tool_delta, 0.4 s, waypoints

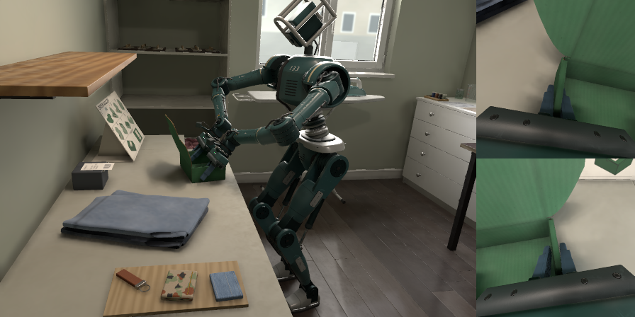R -195 560 1601, -68 71 -17, -36 -12 93, 18. L -124 574 1405, -61 76 -24, -36 1 93, 9. Base. Camera 600, 1 33 94, 100 -4 0

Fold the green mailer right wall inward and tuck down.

R479498524498497499499 L489501511499504501495
